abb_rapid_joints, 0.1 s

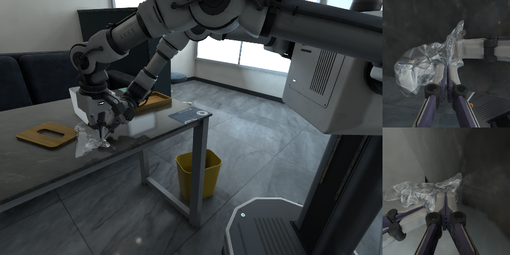R joints 102 -6 66 99 -52 -49, 740 -16 772, 38 81 -44, -19 -40 -90, 0. L joints 109 -19 45 10 -54 -22, 730 26 805, 13 -9 -99, -57 -82 0, 2. Torso joints 540. Camera 479 547 1096, -3 -89 -45, -100 2 4
T_ROB_R: MoveAbsJ [102.5,-6.0,65.5,98.8,-52.0,-48.6], vmax, fine, tool0;
T_ROB_R: g_MoveTo 0.0;
T_ROB_L: MoveAbsJ [108.9,-19.2,45.0,10.4,-54.3,-21.7], vmax, fine, tool0;
T_ROB_L: g_MoveTo 1.6;
Set_torso [540.1];

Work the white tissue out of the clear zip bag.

T_ROB_R: MoveAbsJ [102.0,-6.0,65.0,98.8,-52.0,-48.6], vmax, fine, tool0;
T_ROB_R: g_MoveTo 0.4;
T_ROB_L: MoveAbsJ [108.8,-19.1,44.5,10.3,-54.7,-21.6], vmax, fine, tool0;
T_ROB_L: g_MoveTo 0.0;
